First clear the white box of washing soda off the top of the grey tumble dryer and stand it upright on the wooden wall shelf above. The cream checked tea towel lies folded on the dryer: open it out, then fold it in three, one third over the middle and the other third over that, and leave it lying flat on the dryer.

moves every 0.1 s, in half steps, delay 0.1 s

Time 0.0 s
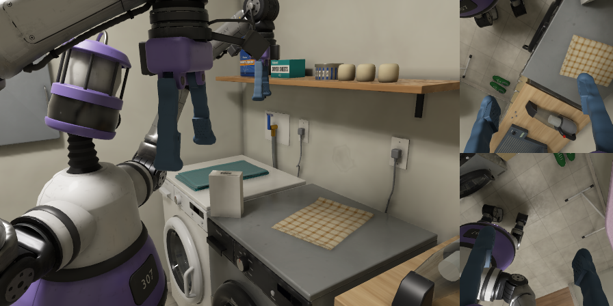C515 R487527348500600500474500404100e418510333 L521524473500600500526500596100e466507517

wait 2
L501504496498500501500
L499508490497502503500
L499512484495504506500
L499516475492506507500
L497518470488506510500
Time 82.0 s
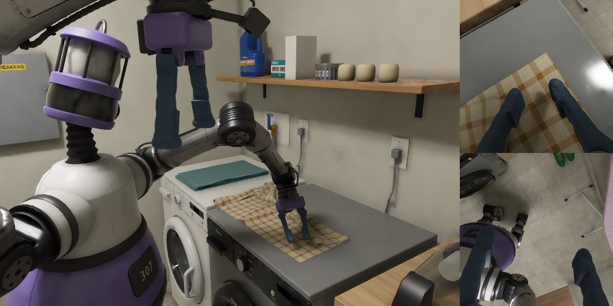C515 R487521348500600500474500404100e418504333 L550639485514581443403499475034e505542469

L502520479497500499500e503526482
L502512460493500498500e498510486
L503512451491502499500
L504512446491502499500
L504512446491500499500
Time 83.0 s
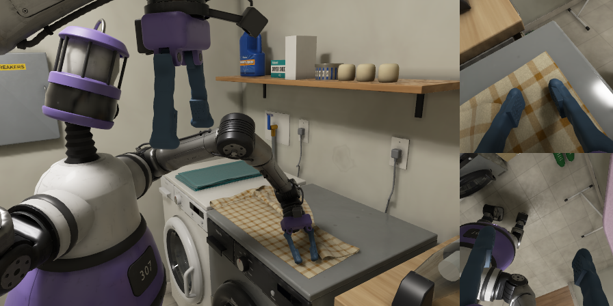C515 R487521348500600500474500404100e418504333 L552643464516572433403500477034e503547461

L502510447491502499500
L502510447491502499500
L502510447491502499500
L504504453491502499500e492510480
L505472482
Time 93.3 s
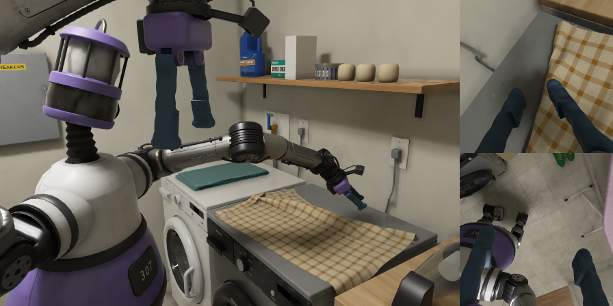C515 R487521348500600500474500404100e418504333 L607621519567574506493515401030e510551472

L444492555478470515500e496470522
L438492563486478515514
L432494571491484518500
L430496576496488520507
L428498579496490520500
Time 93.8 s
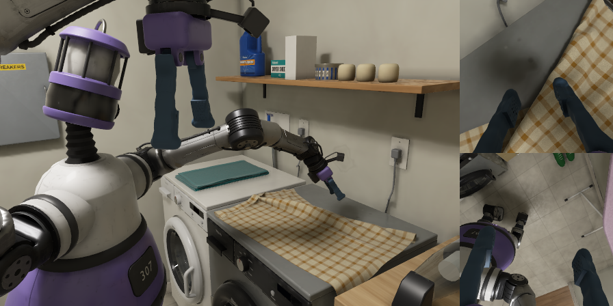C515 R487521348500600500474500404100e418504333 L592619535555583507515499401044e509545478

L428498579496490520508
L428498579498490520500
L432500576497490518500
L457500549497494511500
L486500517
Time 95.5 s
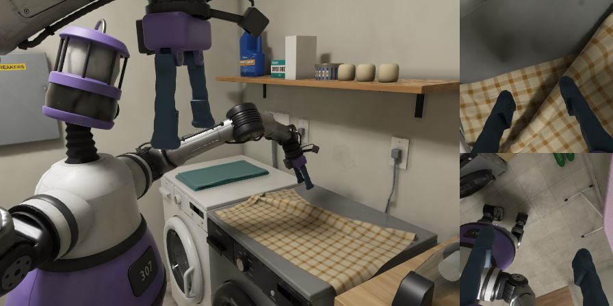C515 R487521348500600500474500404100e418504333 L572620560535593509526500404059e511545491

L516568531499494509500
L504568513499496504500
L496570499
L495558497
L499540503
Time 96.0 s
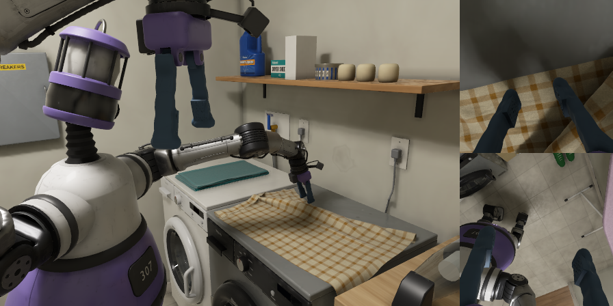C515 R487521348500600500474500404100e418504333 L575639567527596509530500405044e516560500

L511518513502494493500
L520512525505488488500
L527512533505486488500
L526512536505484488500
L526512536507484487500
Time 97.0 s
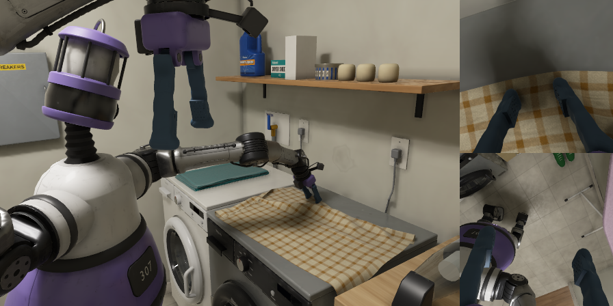C515 R487521348500600500474501404100e418504333 L585643580542587524550500413044e516568507

L484412476499510504500e492430475
L467420456495518510500
L459432444493522513500
L456440438494524514500
L455440437495526516500
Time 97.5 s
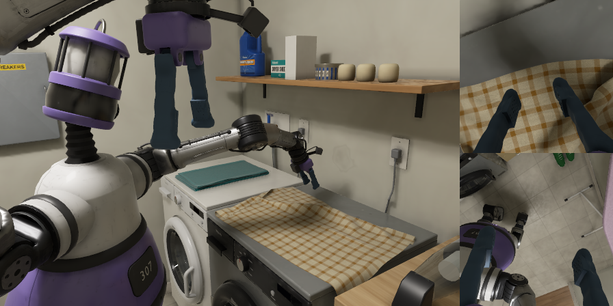C515 R487521348500600500474500404100e418504333 L580624572540590518541500409044e514552499

L456442440494524514500
L472466465495514510500
L490490488
hold
hold
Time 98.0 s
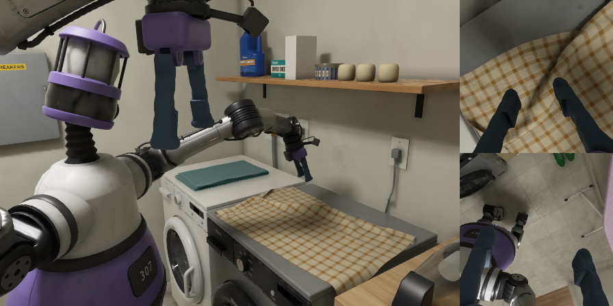C515 R487521348500600500474500404100e418504333 L571612561533594508525500403044e510541491

L491508457499520496500
L479516414498538492497
L476516396498544492500
L476516396496546493500
L477516398495546491500e472464471
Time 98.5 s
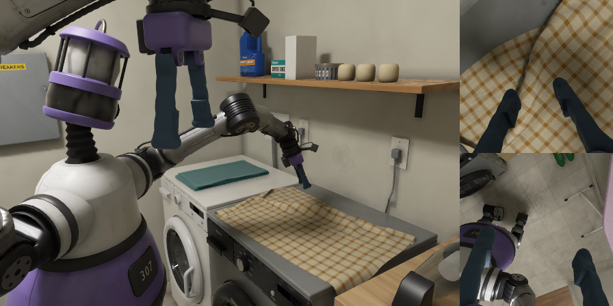C515 R487521348500600500474500404100e418504333 L567616542539592497498498400042e504533481

L477518400495544491500e473468475
L477516398496544493500
L475516399496546493497
L475516399496546493500
L475518401496546493500
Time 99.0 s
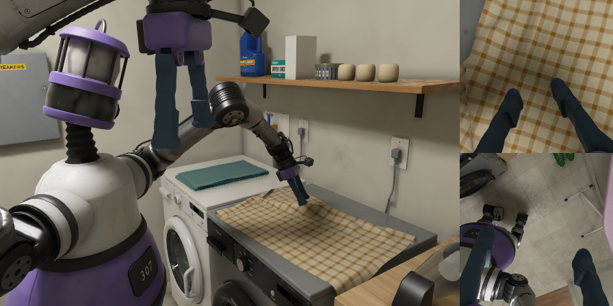C515 R487521348500600500474500404100e418504333 L560620514540588476456496410038e497527473

L475518401495546491500
L475516401495544491497e485492479
L478514415496544493500e489494487
L480514429496544493500
L484522434496536495500
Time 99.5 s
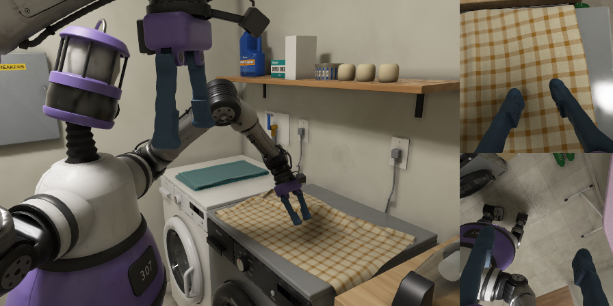C515 R487521348500600500474500404100e418504333 L554624490534585459425498434035e494526468

L485536438499524496500
L488562456499512496500
L493582477
L498572494
L497546499498500501500
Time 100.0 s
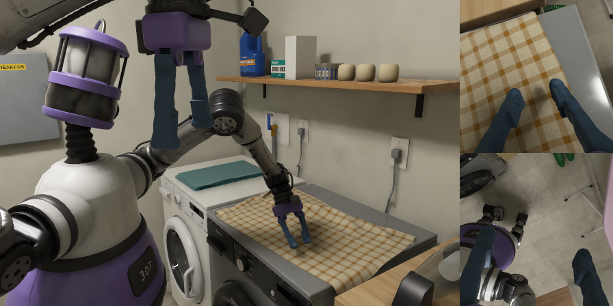C515 R487521348500600500474500404100e418504333 L550638476528583451413500451035e498533464

L481518493495504497500
L460510487492508496500e501506496
L453510485491510497500e499510490
L452510486491510497500e501510491
L451510484491512497500e504512492
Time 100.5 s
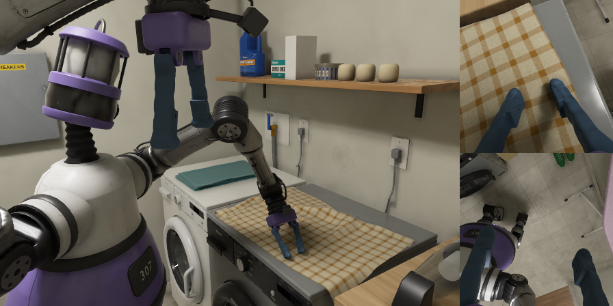C515 R487521348500600500474500404100e418504333 L544643474528579445411500455035e500536464

L454504487491512497500e502508493
L477470507
L501434529498500501500
L512430544506488505500
L512450557511474509500
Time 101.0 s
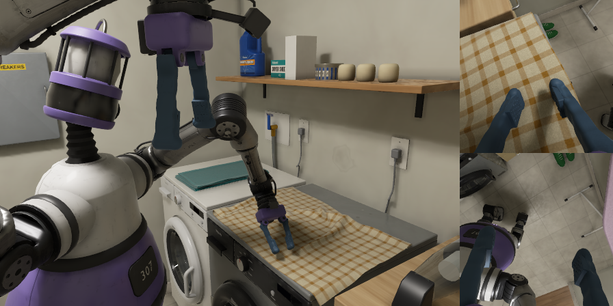C515 R487521348500600500474500404100e418504333 L537634476527575439409500459035e496531464

L514460571514464512500
L514460586517460514500
L510460593517460514500
L503464596517460514500e489484505
L494472594516458516500
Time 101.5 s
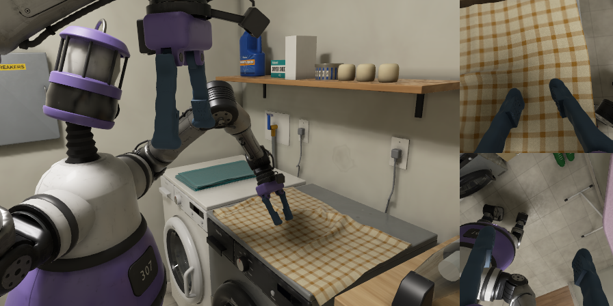C515 R487521348500600500474500404100e418504333 L540623496534585459426498433035e492526463

L486478588513458515500
L480486576509458514500
L475492562505456515497
L474498556503454516500
L469500556501454516500
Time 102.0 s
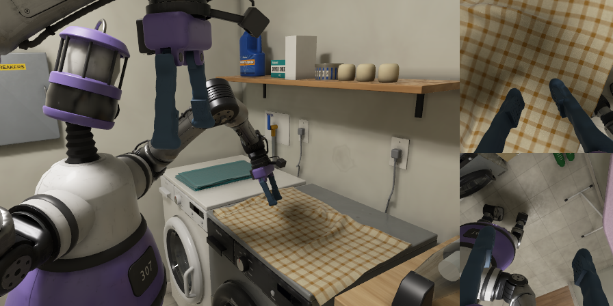C515 R487521348500600500474500404100e418504333 L536617519533593482460497409035e492525465

L462500560501454516500
L458500566500454515500
L456502568500454515500
L458502568501454516500e521510527
L458502566503454516500
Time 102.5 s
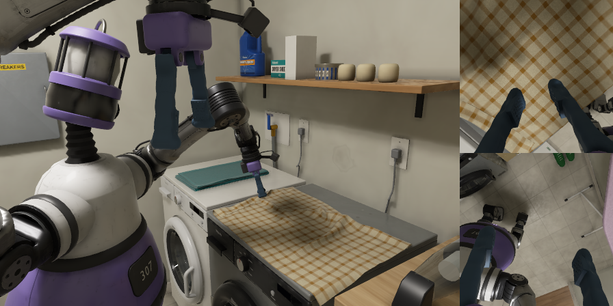C515 R487521348500600500474500404100e418504333 L525617536524597495504494400032e496528469

L456500566503456516497
L456500566501456516500
L461502563500458515500
L477502539500474508500
L491500511
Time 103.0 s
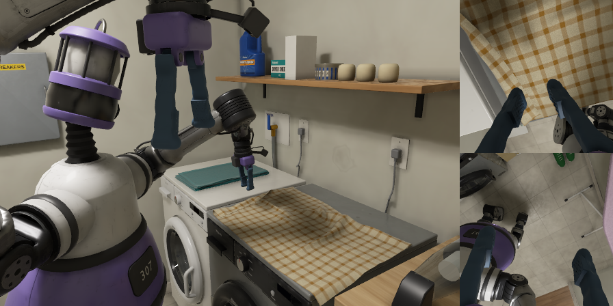C515 R487521348500600500474500404100e418504333 L512618556508600503548499412029e504534480

hold
hold
hold
hold
hold
L499512496502470499512
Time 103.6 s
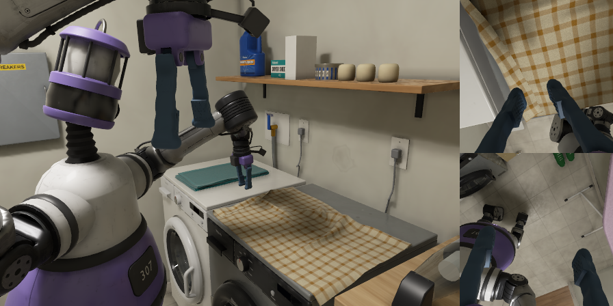C515 R487521348500600500474500404100e418504333 L512618556508600504549499413029e504534480

L496524493502440499523
L495526491500432500500
L496526493500432500516
L494526494500430500500
L493526492500430500511
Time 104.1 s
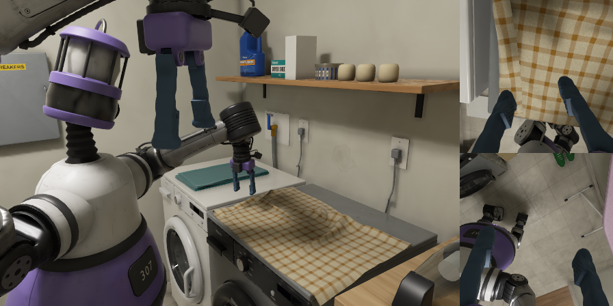C515 R487521348500600500474500404100e418504333 L511623555505600508585500447064e507541475

L493526492501432502500
L494526494501432502512e507528489
L496524493502432499500
L496522493502432499512
L496520495500430500500
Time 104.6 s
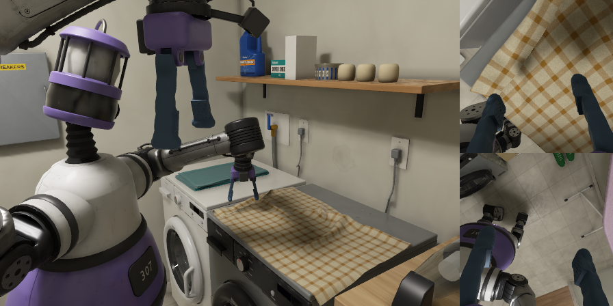C515 R487521348500600500474500404100e418504333 L509630553499600510599500511087e509550471

L496522495500434500500
L494530495500456500500
L495538497500482500500
L496544501500494500500
L495544504
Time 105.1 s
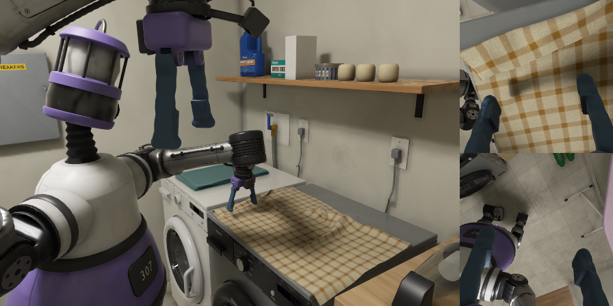C515 R487521348500600500474500404100e418504333 L508640551494599508583500555099e512560471

L490528514
L482508524
L479500527
L479498527
L479498527e506496534
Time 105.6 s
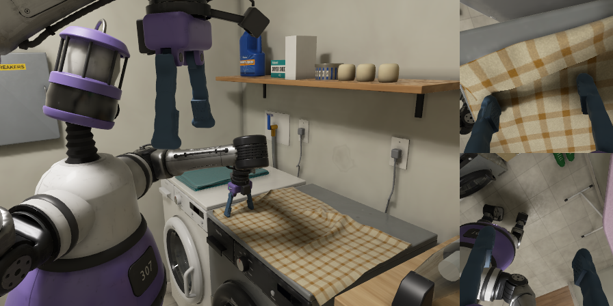C515 R487521348500600500474500404100e418504333 L504644556494599508583500555099e513562476

L479500527e506494532
L479500527
L481500527
L488500516
hold
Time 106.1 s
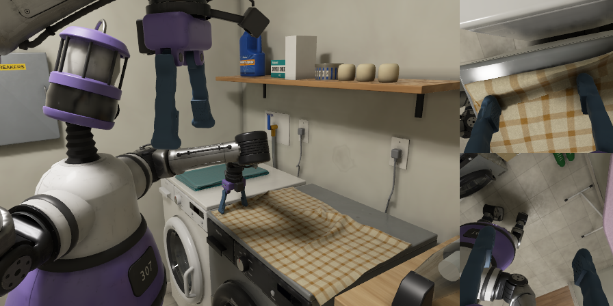C515 R487521348500600500474500404100e418504333 L499644564494600508583500555099e515561485

hold
hold
L492500513
L482500524
L480502529
L480502529
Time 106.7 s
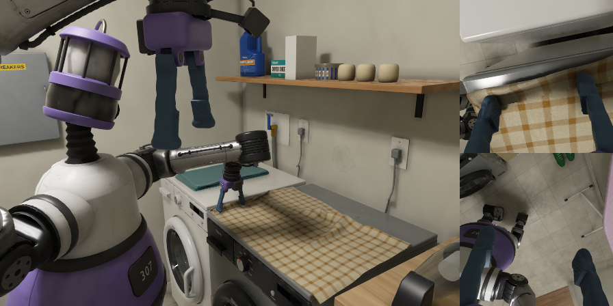C515 R487521348500600500474500404100e418504333 L496644568494599508583501555099e516562491

L480500529
L480500529
L480502529
L481494527
L495456523
